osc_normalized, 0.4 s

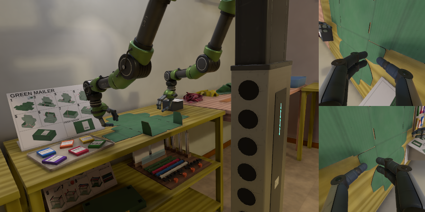R 603 -224 54, 13 66 -74, 15 72 68, 20, tips 0 -19 145, 12 18 147, -12 18 147. L 626 148 54, 5 -67 -74, -6 74 -68, 20, tips 0 19 145, 12 -18 146, -12 -18 146. Base. Camera -368 765 373, 69 -69 -21, -72 -70 -7

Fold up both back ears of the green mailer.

[0.012, 0.049, -0.122, 0.001, 0.000, -0.007, 0.69, 0.000, 0.000, 0.000, 0.000, 0.000, 0.000, 0.000, 0.000, 0.000, 0.002, -0.055, -0.128, -0.002, -0.001, 0.007, 0.68, 0.000, 0.000, 0.000, 0.000, 0.000, 0.000, 0.000, 0.000, 0.000, 0.000, 0.000, 0.000]
